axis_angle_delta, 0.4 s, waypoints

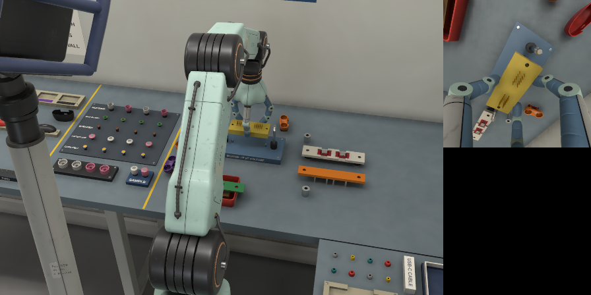R 529 -203 88, -1 0 -100, 94 -33 -1, 60, tips 0 -41 147, 32 19 146, -32 18 146. Base. Camera -628 -9 1002, 76 -7 -65, -11 -99 -2

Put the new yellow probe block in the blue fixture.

position: -0.1 0.0 -3.4; rotation: -0.09 -0.61 -0.79 0.5; gripper: 4.5; thumb: 0.0 0.9 -0.2; index: -0.1 -0.6 -0.1; middle: 0.1 -0.5 -0.1
base: 0.0 0.0 0.0
